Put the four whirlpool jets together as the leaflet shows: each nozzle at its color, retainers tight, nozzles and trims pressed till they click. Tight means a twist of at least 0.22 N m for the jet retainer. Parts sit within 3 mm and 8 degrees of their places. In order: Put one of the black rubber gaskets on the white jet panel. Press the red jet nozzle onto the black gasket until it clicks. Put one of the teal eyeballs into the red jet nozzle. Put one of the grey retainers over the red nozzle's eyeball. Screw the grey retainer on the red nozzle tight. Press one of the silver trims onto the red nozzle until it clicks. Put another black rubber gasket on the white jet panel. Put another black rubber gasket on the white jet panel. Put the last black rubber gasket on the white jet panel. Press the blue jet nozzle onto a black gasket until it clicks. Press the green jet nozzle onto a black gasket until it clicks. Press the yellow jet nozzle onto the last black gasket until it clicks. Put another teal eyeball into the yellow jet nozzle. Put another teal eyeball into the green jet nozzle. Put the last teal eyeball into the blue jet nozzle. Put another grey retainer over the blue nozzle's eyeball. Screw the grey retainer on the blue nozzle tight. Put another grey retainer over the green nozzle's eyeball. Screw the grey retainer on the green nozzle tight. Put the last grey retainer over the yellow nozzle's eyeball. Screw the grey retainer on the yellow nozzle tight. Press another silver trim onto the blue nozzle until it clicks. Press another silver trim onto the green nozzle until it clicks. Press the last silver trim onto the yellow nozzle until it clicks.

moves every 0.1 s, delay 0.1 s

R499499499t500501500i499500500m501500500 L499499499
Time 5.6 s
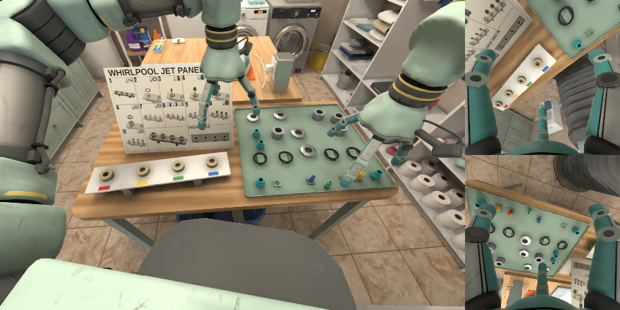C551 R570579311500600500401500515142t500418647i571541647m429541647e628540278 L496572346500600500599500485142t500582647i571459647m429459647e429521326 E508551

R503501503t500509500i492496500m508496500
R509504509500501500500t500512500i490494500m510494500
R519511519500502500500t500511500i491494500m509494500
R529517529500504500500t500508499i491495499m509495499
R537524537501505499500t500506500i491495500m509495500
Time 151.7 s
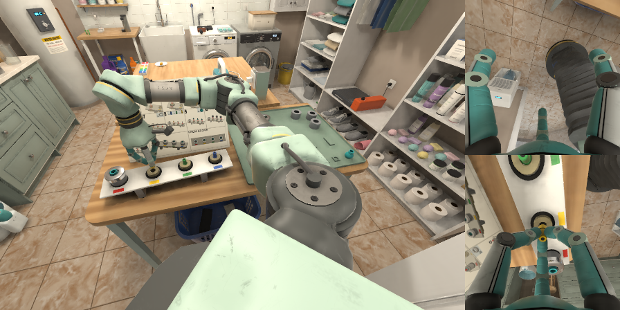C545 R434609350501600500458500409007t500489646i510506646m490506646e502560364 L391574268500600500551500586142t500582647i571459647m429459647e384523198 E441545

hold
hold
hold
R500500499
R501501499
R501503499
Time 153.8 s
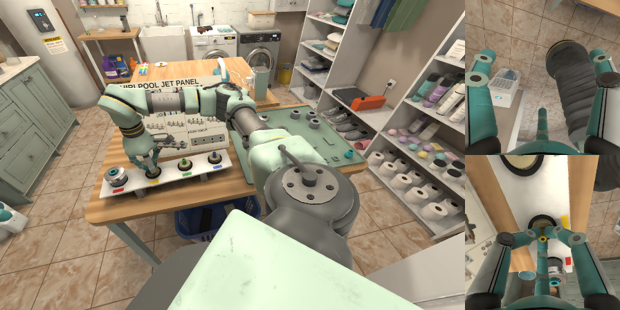C545 R432616350500600500458500409007t500489646i510506646m490506646e501565364 L391574268500600500551500586142t500582647i571459647m429459647e384523199 E441545

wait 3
R500497499
R500496499
hold
hold
R500497499t500507497i490495495m510495495
R500498499t500499500i499500500m501500500
R500499499t500499500i501501500m499501500
Rt500498499i502501499m498501499
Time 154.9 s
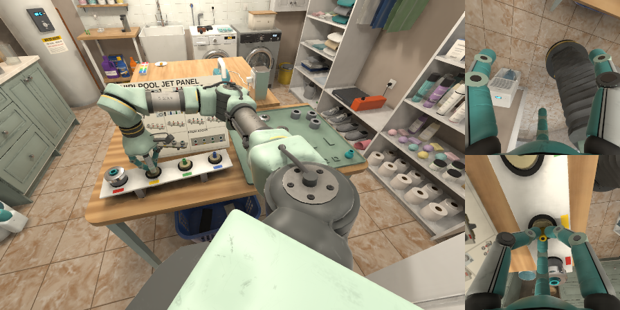C545 R433616350500600500458500409010t500488647i512506647m489507647e501564364 L391574268500600500551500586142t500582647i571459647m429459647e384523198 E441545

Rt500497499i502501499m497502499
Rt500493500i505503499m494503500
R501498498i506504500
R501496498t500495501i504503501
R501487498t500489500i509506500m491505500
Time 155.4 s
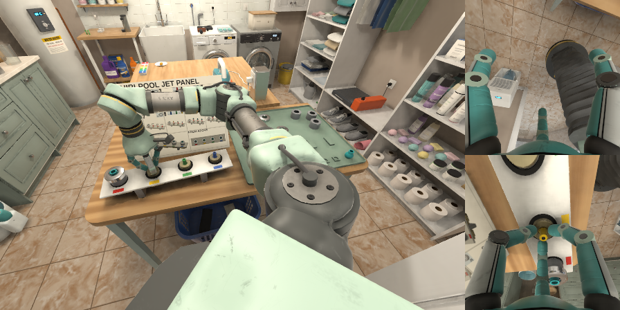C545 R433616350500600500458500409023t500481646i518510646m483510646e501565364 L391574268500600500551500586142t500582647i571459647m429459647e384523198 E441545

R504478500t500489500i508505500m491505500
R516471508500499500500
R532470516
R547476525500499500500m498501500
R557483531500499500500
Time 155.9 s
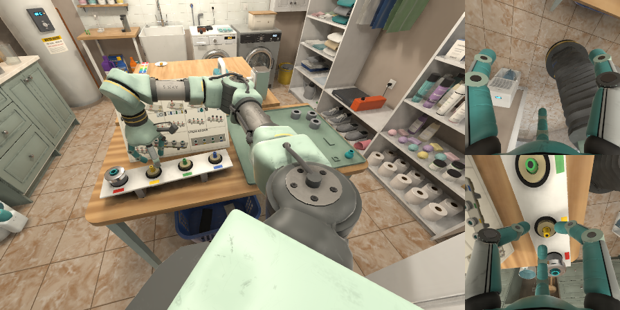C545 R439607354500600500458500409044t500469646i526515647m474515646e506560365 L391574268500600500551500586142t500582647i571459647m429459647e384523198 E441545

R562490534
R564493535500498500500
R564495535
R564496535
R565498534
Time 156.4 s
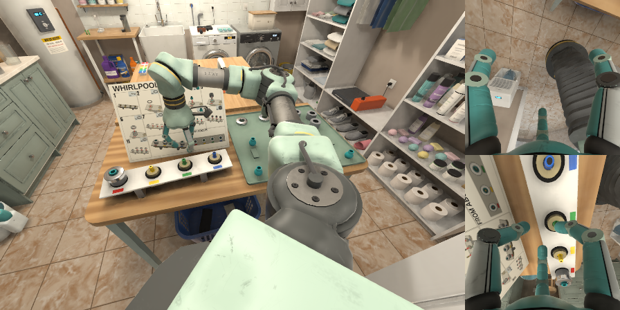C545 R463604368500600500460500408045t500469646i526515647m474515646e530556367 L391574268500600500551500586142t500582647i571459647m429459647e384523198 E441545

R565499535500499499500
R565500535
R565502535500498500500
R564508534
R563515533
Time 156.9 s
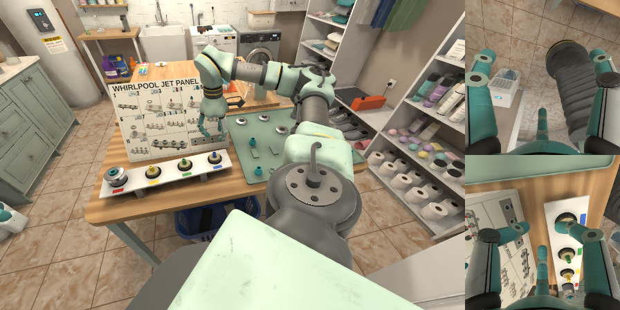C545 R489605382500600500462500408045t500469646i526515647m474515646e554554363 L391574268500600500551500586142t500582647i571459647m429459647e384523198 E441545

R561521532501499500500
R560524532
R558525532501499499500
R554524530501499499500
R544520525
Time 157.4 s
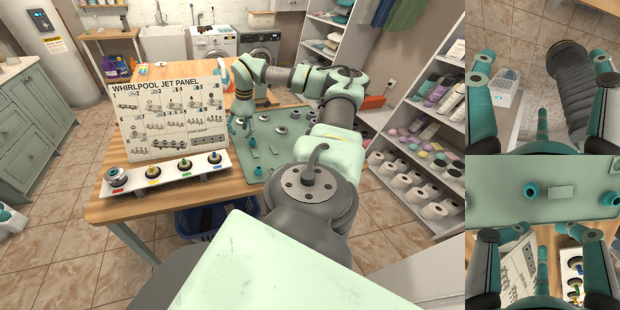C545 R513614396500600500463500407045t500469646i526515647m474515646e570552356 L391574268500600500551500586142t500582647i571459647m429459647e383523198 E441545

R533515518500499500500
R519508510
hold
hold
R501499499501500500500
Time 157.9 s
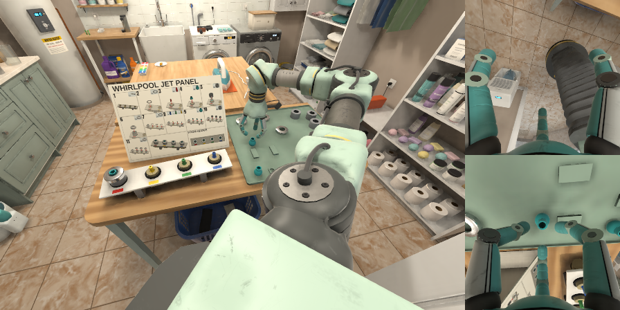C545 R524619402500600499464499407045t500469646i526515647m474515646e574551353 L390574268500600500551500586142t500582647i571459647m429459647e383524198 E441545

hold
hold
hold
R500510499
R500521499
R500530498
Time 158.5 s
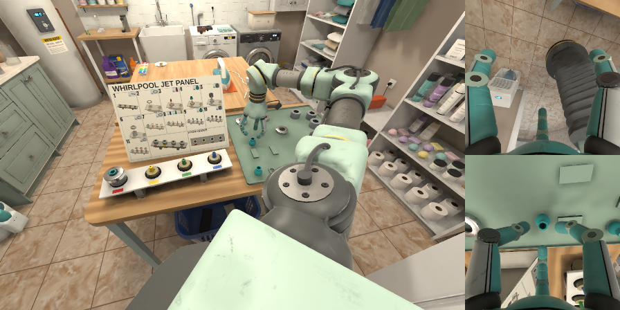C545 R524620402500600500464500407045t500469646i526515647m474515646e574551353 L391574268500600500551500586142t500582647i571459647m429459647e383523198 E441545

R501531498t500503500i496498500m503498500
R501525498t500504500m504498500
R500517499t500504500i496498500m504498500
R500509499t500504500i496497500m504498500
R500504499t500504500i496497500m504498500
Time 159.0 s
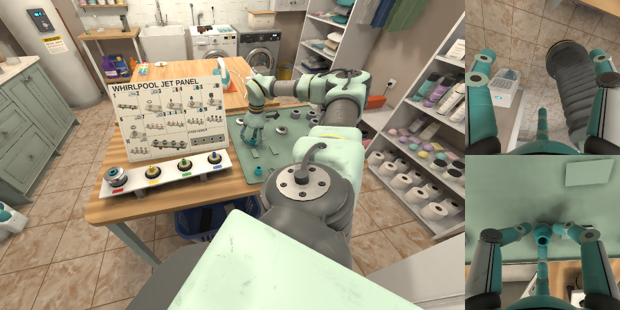C545 R524632402500600500464500407038t500473646i523513647m477513646e572552354 L391574268500600500551500586142t500582647i571459647m429459647e383523198 E441545

Rt500504500i496497500m504498500
Rt500504500i496498500m504498500
Rt500500501i499500500m501499500
Rt500504498i494497497m506497497
Rt500508496i489494494m511494494
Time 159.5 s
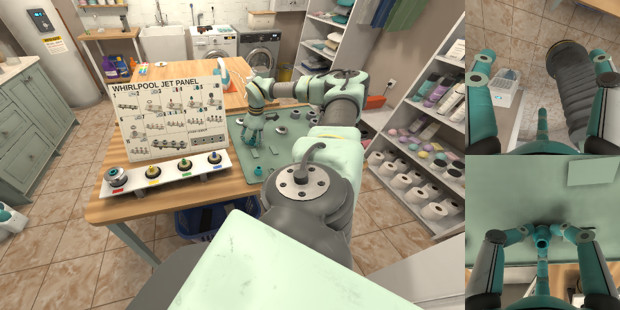C545 R524633403500600500464500407030t500477647i519511647m480512647e572553355 L391574268500600500551500586142t500582647i571459647m429459647e383523198 E441545

Rt500511495i486492493m514492493
R500494498t500510496m513493494
R500485498
R496472496
R489459492
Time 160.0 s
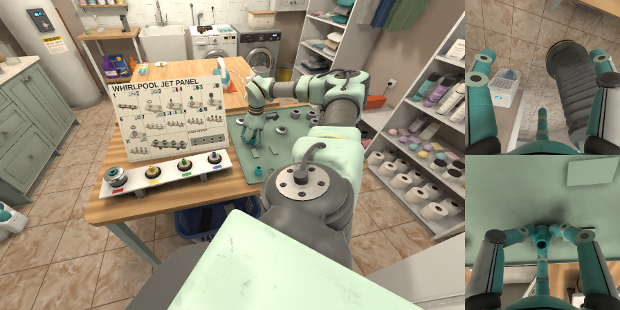C545 R524632402500600500464500407027t500478646i518510646m481511646e572552354 L391574268500600500551500586142t500582647i571459647m429459647e383523198 E441545

R477454484
R465457476
R454462470
R448466468
R446468467
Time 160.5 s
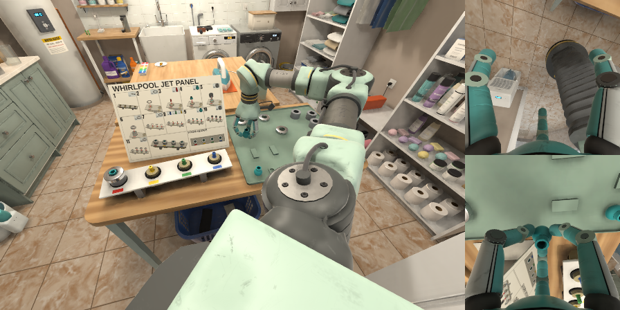C545 R514616396500600500464500407027t500478646i518510646m481511646e571551355 L390574268500600500551500586142t500582647i571459647m429459647e383523198 E441545

R446470467
R445473467e460504518 Le500501502
R443478466
R441484465
R441490464
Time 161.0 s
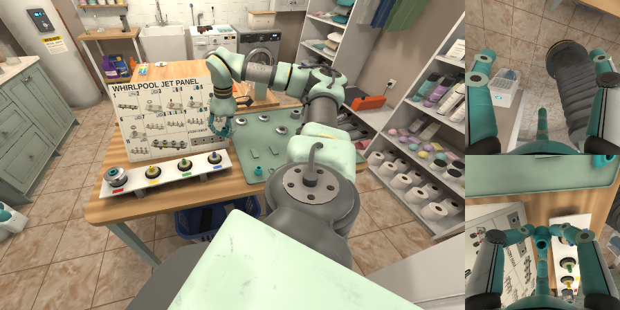C545 R492605384500600500464500407027t500478646i518510646m481511646e558553361 L391574268500600500551500586142t500582647i571459647m429459647e383524198 E441545

R440495464
R440498464
R440500464
R440501464
R441503463
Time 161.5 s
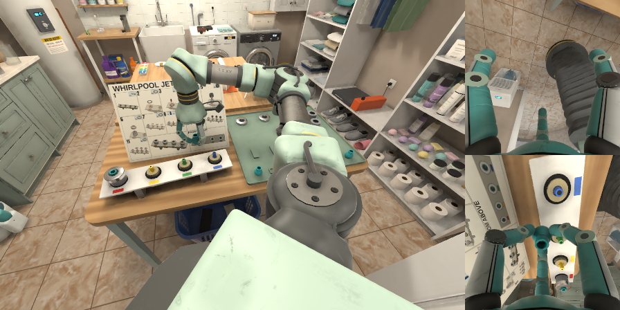C545 R467603370500600500464500407027t500478646i518510646m481511646e537555367 L391574268500600500551500586142t500582647i571459647m429459647e384524198 E441545

R441504463
R442505464
R444506466
R452506470
R463506476i488492494
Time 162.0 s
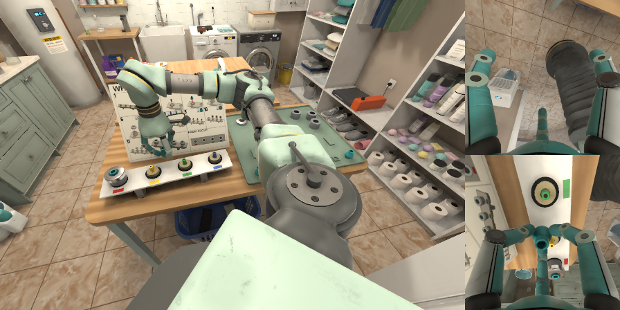C545 R443606356500600500464500407027t500478646i518510646m481511646e512558367 L391574268500600500551500586142t500582647i571459647m429459647e384523198 E441545

R476504483
hold
R495499496
hold
hold
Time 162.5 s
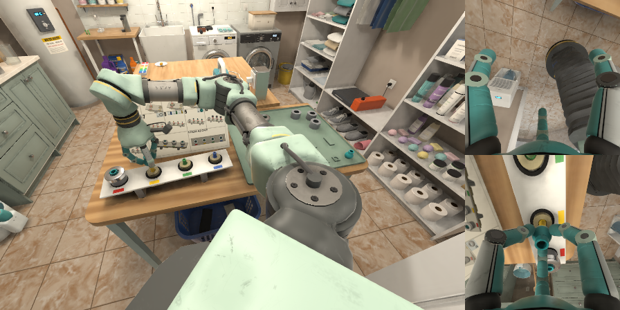C545 R433608350500600500464500407027t500478646i518510646m481511646e501560364 L391574268500600500551500586142t500582647i571459647m429459647e384523198 E441545

hold
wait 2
R501500498
R502502498
R502504498
R502505498
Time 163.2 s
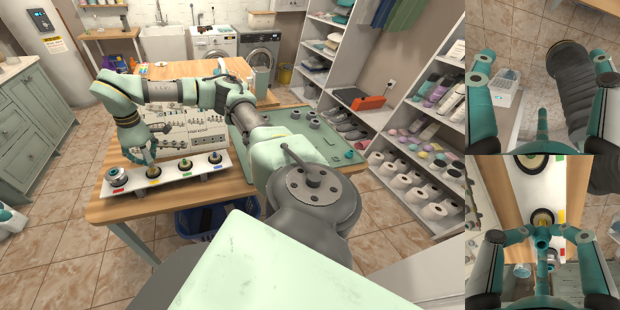C545 R433608350500600500464500407027t500478646i518510646m481511646e501560364 L391574268500600500551500586142t500582647i571459647m429459647e384523198 E441545

R501505498
R501506498
R501506498
R501506498
R501506499
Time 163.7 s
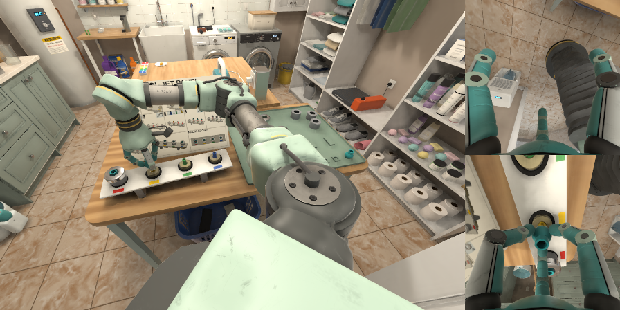C545 R433611350500600500464500407027t500478646i518510646m481511646e501562364 L391574268500600500551500586142t500582647i571459647m429459647e384524198 E441545

R500506499
R500506499
R500506499
R501506499
R501506498t500505498i494496498m506496498
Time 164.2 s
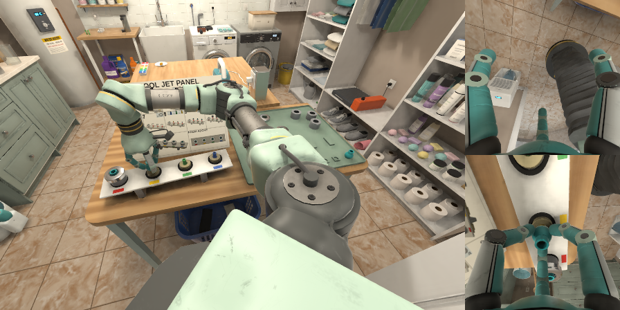C545 R433614350500600500464500407027t500478646i518510646m481511646e501564364 L391574268500600500551500586142t500582647i571459647m429459647e384523198 E441545

R501504498t500499500i499500500m501500500
R501502499t500498500i501501500m499501500
Rt500497500i502501500m498501500
Rt500497500i503502500m497502500
Rt500496500i506503500m495503500
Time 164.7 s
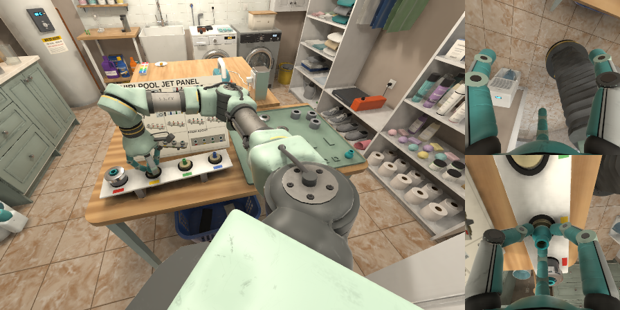C545 R433616350500600500464500407031t500475646i520511646m480512646e502565364 L391574268500600500551500586142t500582647i571459647m429459647e384523198 E441545

Ri505503500
Rt500498500
R500497498t500498500i502502500m498501500
R500489498500499500500
R502479498500497500500i501501500
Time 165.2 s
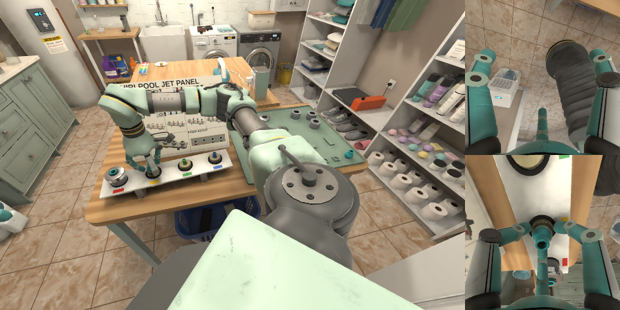C545 R433616350500600500464500407042t500471646i525514647m475515646e502565364 L391574268500600500551500586142t500582647i571459647m429459647e384523198 E441545

R509466499500495500500
R519459501500493500500
R537465503500491500500
R553476505500490500500
R565488506500490500500
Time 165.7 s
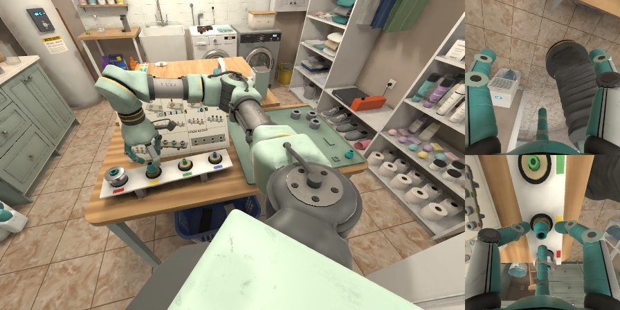C545 R438605350500600500471500404044t500470646i526515647m474515646e506558366 L391574268500600500551500586142t500582647i571459647m429459647e384523198 E441545

R569494507500490500500
R570497507500490499500
R570499506500490499500
R570500506500490499500
R570502506500489500500
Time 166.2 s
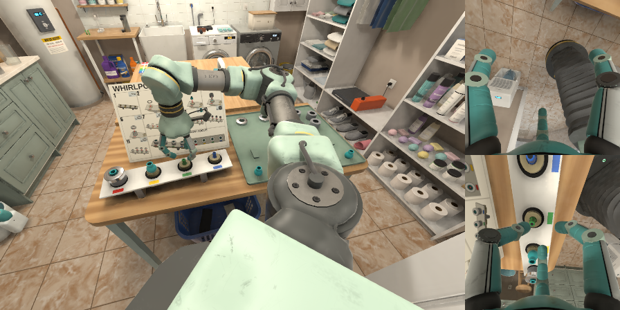C545 R465602354500600500485500401044t500470646i526515647m474515646e533555367 L391574268500600500551500586142t500582647i571459647m429459647e384524198 E441545

R570503506500489500500
R570504506500490500500
R570506506500490499500
R569509506500490499500
R567516506500490499500
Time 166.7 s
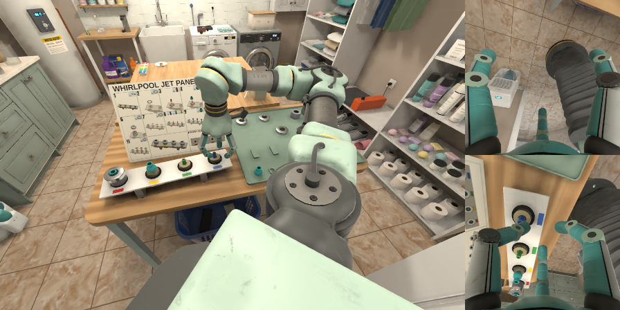C545 R493604357499600500499500400044t500470646i526515647m474515646e563552359 L391574268500600500551500586142t500582647i571459647m429459647e384524198 E441545

R563524505500490500500
R559530505500490500500e550492462
R553532504500490500500
R542527503500492500500
R531521502500494500500
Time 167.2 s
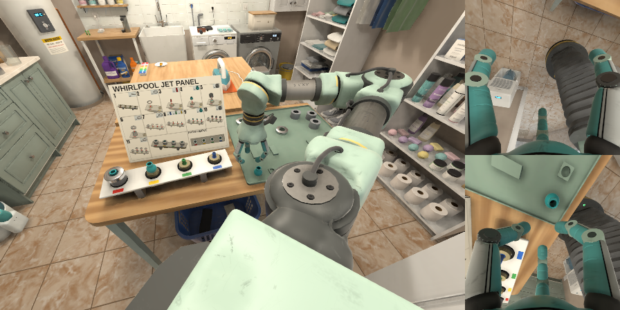C545 R518614359500600500514500401044t500470646i526515647m474515646e586548344 L391574268500600500551500586142t500582647i571459647m429459647e383524198 E441545

R518512501
R509505500
hold
hold
hold
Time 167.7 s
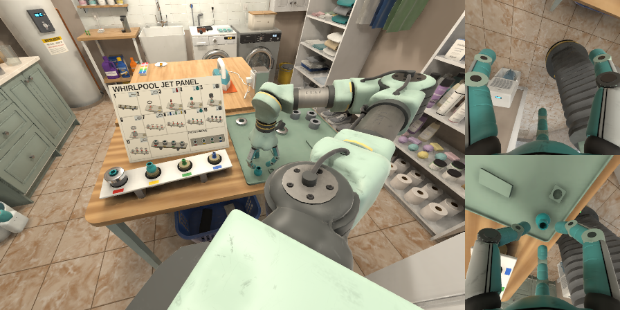C545 R526620360500600500519500402044t500470646i526515647m474515646e592547338 L390574268500600500551500586142t500582647i571459647m429459647e383524198 E441545

R501510498
R501522498
R500531498
R500532498t500503500i496498500m503498500
R500525499t500504500m504498500
R500516499i496497500m504498500
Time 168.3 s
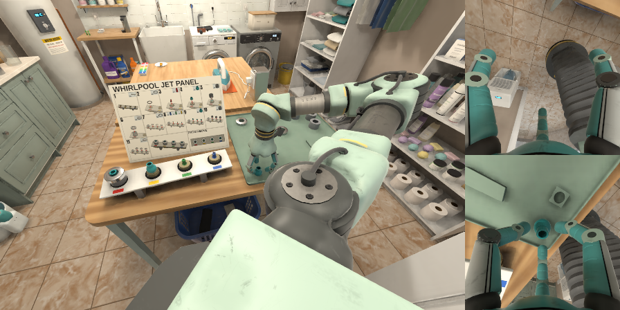C545 R526629360500600500519500402043t500471646i526515647m474515646e590548340 L390574268500600500551500586142t500582647i571459647m429459647e383524199 E441545

R500509499t500504500i496497500m504498500
Rt500504500i496497500m504498500
Rt500504500i495498500m504498500
R501500499t500504500i495498500m504497500
Rt500501499i496498498m503498498
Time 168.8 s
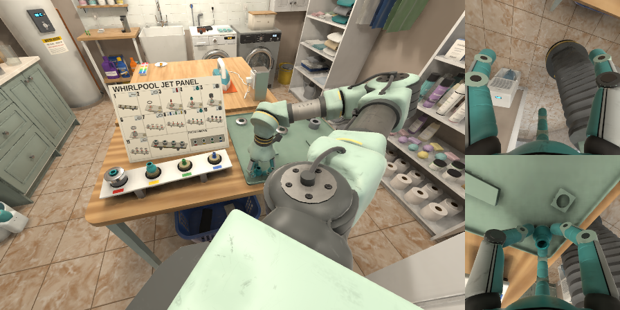C545 R526633360500600500519500402030t500477647i519511647m480512647e589549341 L390574268500600500551500586142t500582647i571459647m429459647e383524199 E441545

Rt500505498i491495496m508495496
Rt500509496i487492493m513492493
Rt500510496m513493494
R500494498
R500485498
R496472498e502499498
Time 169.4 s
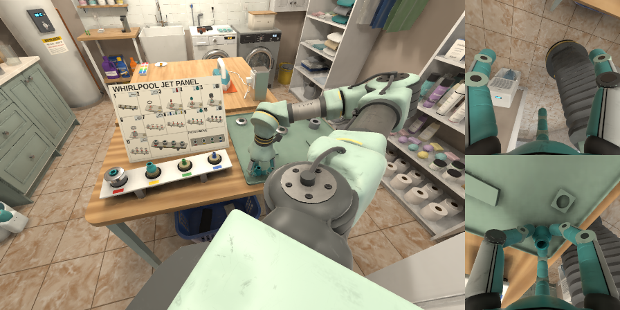C545 R526633360500600500519500402027t500478646i519510646m481511646e589549341 L390574268500600500551500586142t500582647i571459647m429459647e383524198 E441545

R490459498e500500500
R478452498
R465451498
R454454497
R447457497
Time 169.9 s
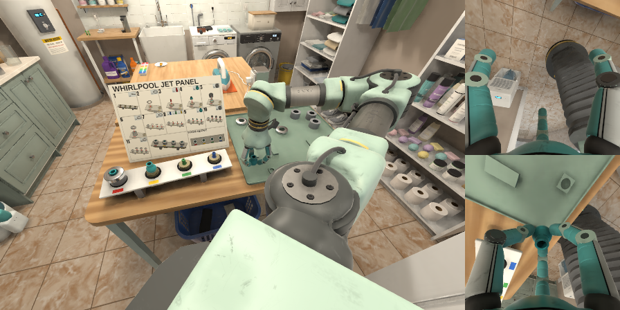C545 R518617360500600500519500402027t500478646i519510646m481511646e588548343 L390574268500600500551500586142t500582647i571459647m429459647e383524199 E441545

R443463497
R440470496
R437479496
R434488496
R432496496
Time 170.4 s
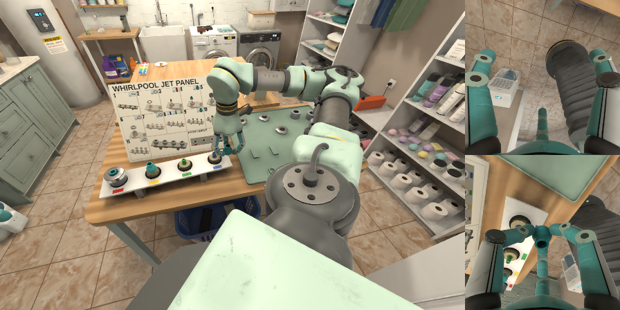C545 R495604359500600500519500402027t500478646i519510646m482511646e567552357 L391574268500600500551500586142t500582647i571459647m429459647e383524198 E441545

R432501495
R434504496m511492495e429507518
R437507496e434506512
R446507496501500500500e442507507
R458506497e455506504
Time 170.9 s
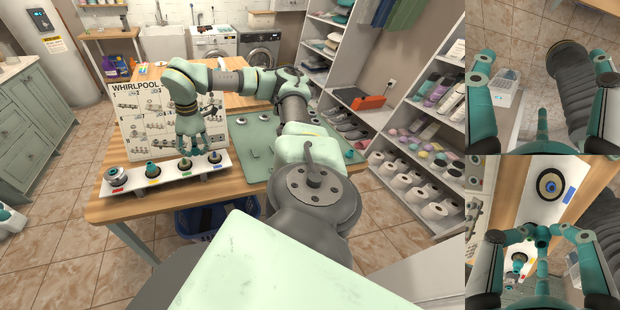C545 R468605359500600499519499402027t500478646i518510646m481511646e540555366 L391573268500600500551500586142t500582647i571459647m429459647e384523198 E441545

R473505497
hold
hold
R499498499
hold
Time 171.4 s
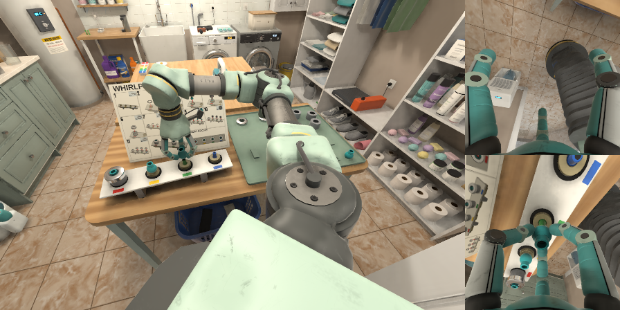C545 R459608358500600500519500402027t500478646i518510646m481511646e528557368 L391574268500600500551500586142t500582647i571459647m429459647e384524198 E441545

hold
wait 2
R500499498
R501501498
R501503498
R501505498
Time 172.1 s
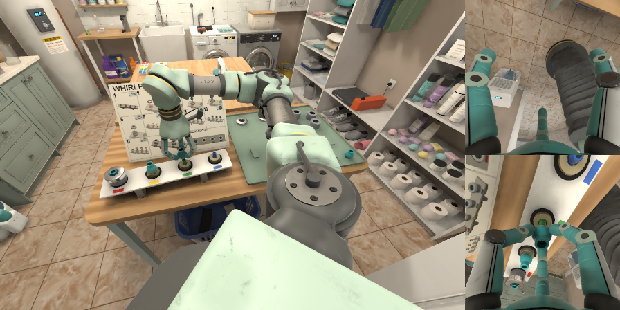C545 R459608358500600500519500402027t500478646i518510646m481511646e528558368 L391574268500600500551500586142t500582647i571459647m429459647e384524198 E441545

R501506499
R501506499
R501506499
R500506498
R500506498
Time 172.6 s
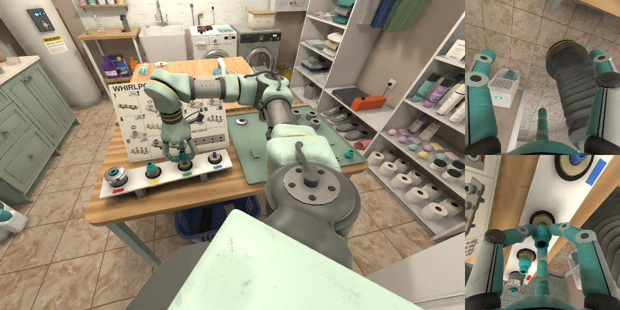C545 R459611358500600500519500402027t500478646i518510646m481511646e528559367 L391574268500600500551500586142t500582647i571459647m429459647e384524198 E441545

R500506498
R501507499
R501506499
R501506499
R500505499t500505498i494497497m506496497
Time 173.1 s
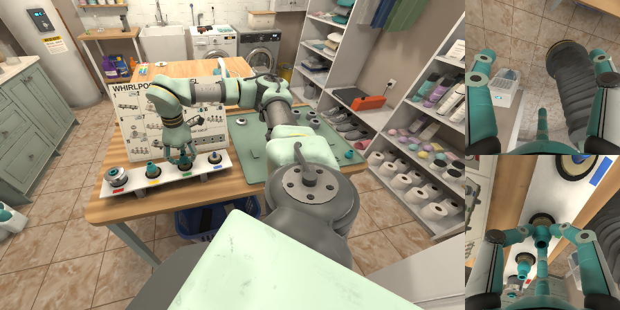C545 R459614358500600500519500402027t500478646i518510646m481511646e528560367 L391574268500600500551500586142t500582647i571459647m429459647e384524198 E441545

R500504499t500499500i500499500m501500500
Rt500498500i501501500m499501500
Rt500497500i502501500m498501500
Rt500497500i503502500m497501500
R500499498t500496500i505503500m495502500
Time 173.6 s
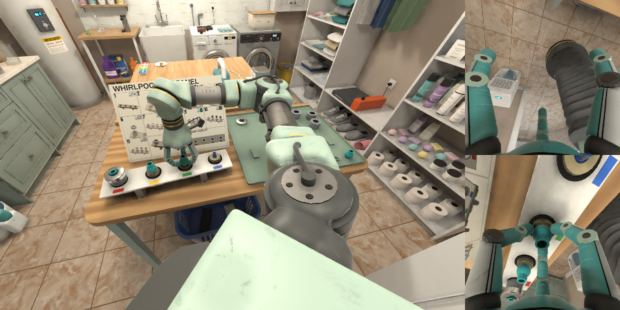C545 R459616358500600500519500402033t500475646i521511646m480512646e528561367 L391574268500600500551500586142t500582647i571459647m429459647e384524198 E441545

hold
Rt500498500i503502500m497502500
hold
hold
R501489499t500498500i501501500m498501500
R502479499
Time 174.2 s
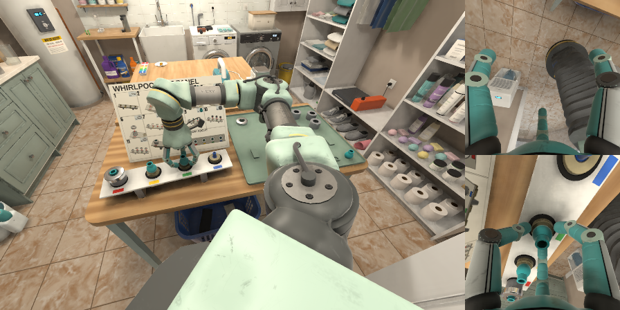C545 R459616358500600500519500402042t500471646i526514647m475515646e528561367 L391574268500600500551500586142t500582647i571459647m429459647e384524198 E441545

R509466500500501500500
R520460501
R538466504500502500500
R554479507
R565490508500502500500
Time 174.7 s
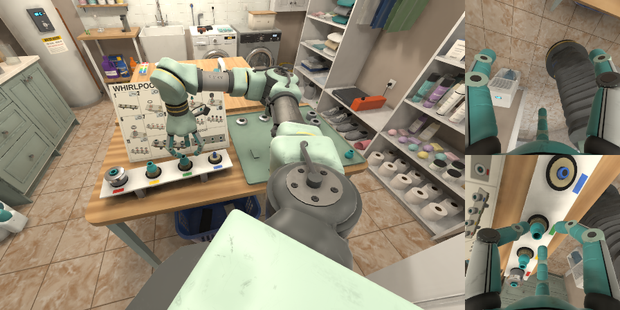C545 R466604359500600500518500402045t500469646i526515647m473515646e533556367 L391574268500600500551500586142t500582647i571459647m429459647e384524198 E441545

R569497509
R570500509
R570501509500502499500
R569501508
R569502508500502500500
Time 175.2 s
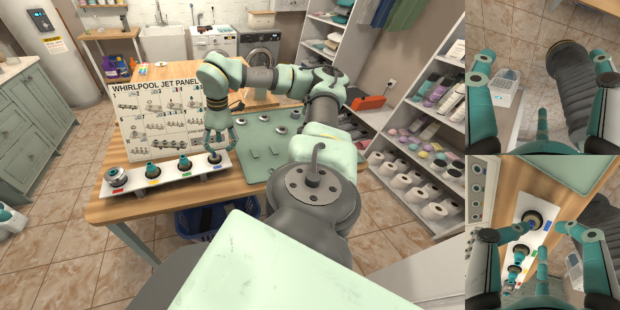C545 R493603364500600500516500401045t500469646i526515647m473515646e561553360 L391574268500600500551500586142t500582647i571459647m429459647e383524198 E441545

R570503508
R570504509500502500500e556489459
R570504509e550491458
R570504509e545492457
R570504509500501500500e541492456
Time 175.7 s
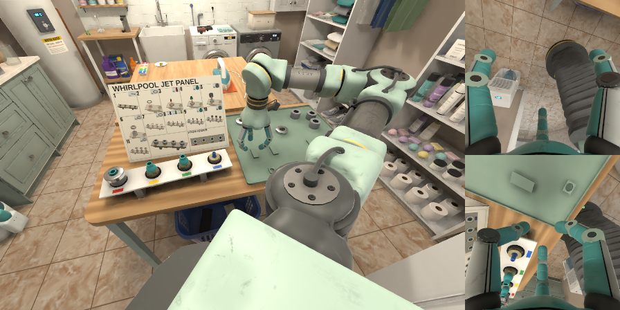C545 R521605368500600500513500401045t500469646i526515647m473515646e586548344 L391574268500600500551500586142t500582647i571459647m429459647e383524198 E441545

R570505509500502500500e537492456
R570506509e532494458
R570506509501502499500
R570506509501502499500
R569507509
